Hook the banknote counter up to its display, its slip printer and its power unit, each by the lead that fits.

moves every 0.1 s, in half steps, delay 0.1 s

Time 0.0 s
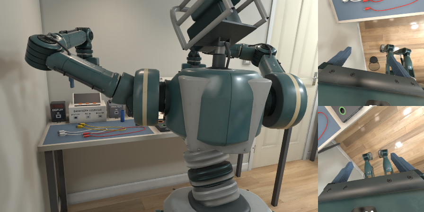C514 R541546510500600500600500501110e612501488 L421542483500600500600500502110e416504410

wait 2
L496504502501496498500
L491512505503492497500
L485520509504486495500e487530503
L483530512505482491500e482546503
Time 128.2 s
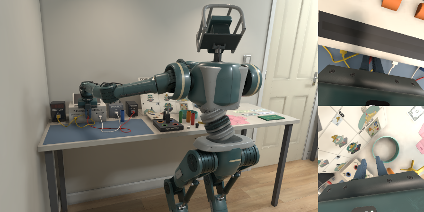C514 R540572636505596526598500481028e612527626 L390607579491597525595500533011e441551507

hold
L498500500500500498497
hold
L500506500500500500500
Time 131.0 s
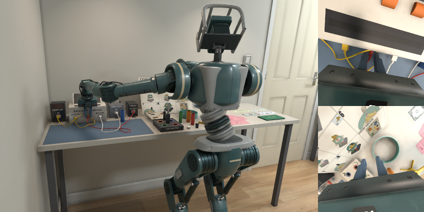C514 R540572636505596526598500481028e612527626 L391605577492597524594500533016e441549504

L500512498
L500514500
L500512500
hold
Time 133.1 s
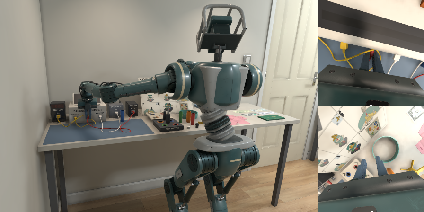C514 R540572635505596526598500481028e612527626 L391607576492597523594500533011e441550505

L494502522
L494502524
L494502526
L500502502504500502500
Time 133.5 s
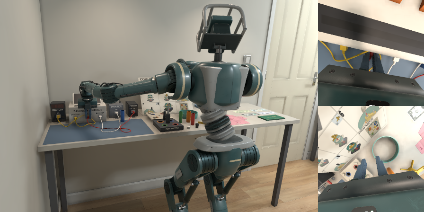C514 R540572635505596526598500481028e612527626 L391607577493597521595500533011e441551507

hold
L500502504
hold
hold
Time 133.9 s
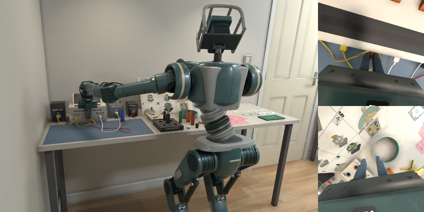C514 R540572636505596526598500481028e612528626 L391607577492597522595500533011e441551506

hold
L502502502504500500500
L502502500
L502500498
hold
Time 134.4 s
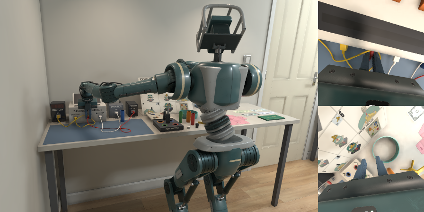C514 R540572636505596526598500481028e612527626 L391607577492597524594500533011e441550505

hold
L502500498500500500513
hold
hold
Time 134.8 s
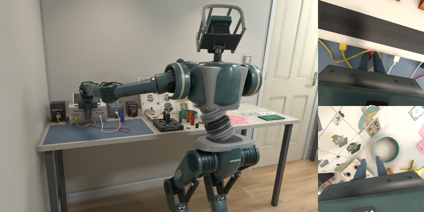C514 R540572636505596526598500481028e612527626 L391607577492597524594500533020e441550504

hold
hold
L500500500
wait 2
L502478496
L506454488500500500540
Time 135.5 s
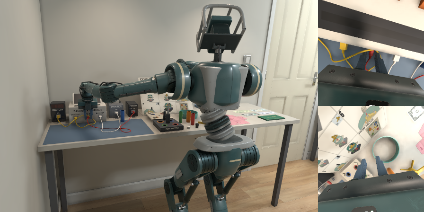C514 R540572636505596526598500481028e612527626 L391607577492597524594500533024e441550504

L513424474500500500540
L529410461500500500540
L549408445500500500540
L571422433500502500540
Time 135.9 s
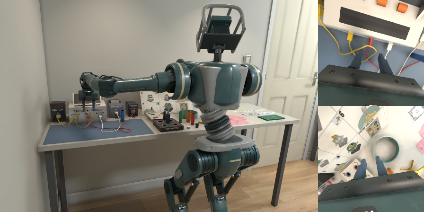C514 R540573636505596526598500481028e612527626 L395591570491597524594500533048e441542496

L587440424500502500540e544368407
L592458420500500498540e560382411
L590470420500500498540e568406419
L585476426500500498500
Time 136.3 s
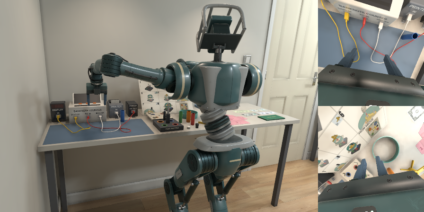C514 R540572636505596526598500481028e612527626 L413579554491597524595501533084e450516477

L565482443
L543490461
L522496482
hold
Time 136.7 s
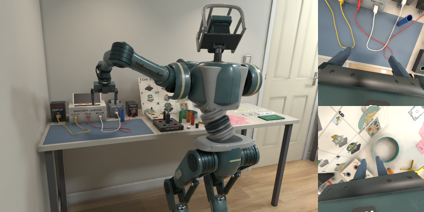C514 R540573636505596526598500481028e612527626 L426575544491597524595501533110e463505465

hold
hold
hold
hold
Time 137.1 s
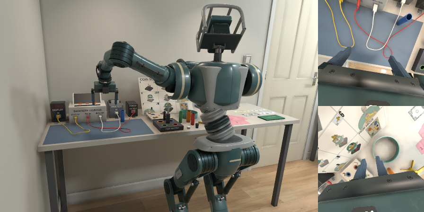C514 R540572636505596526598500481028e612527626 L426575544491597524595500533110e463504464

hold
hold
hold
hold
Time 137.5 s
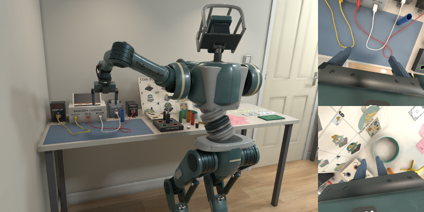C514 R540572636505596526598500481028e612527626 L426575544491597524595500533110e463504464

hold
hold
hold
hold
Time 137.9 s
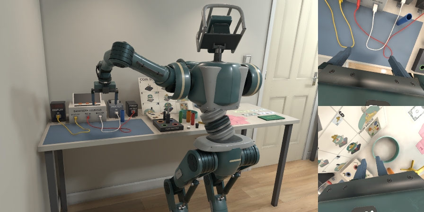C514 R540572636505596526598500481028e612527626 L426575544491597524595500533110e463504464

done
